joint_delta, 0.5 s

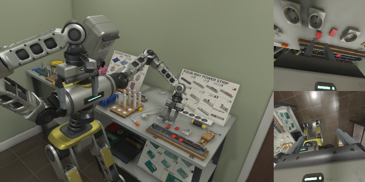R joints 164 40 -115 96 -33 111 -125, 282 -192 471, 0 0 -100, 0 -100 0, 110. L joints 19 108 -49 104 125 -60 79, 287 458 68, 1 -34 -94, 100 2 0, 34. Torso joints 377. Base. Camera 775 -522 793, -55 70 -45, 77 64 5

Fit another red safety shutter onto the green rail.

R500499500500500500500500 L499497484494501509486500 B500500500
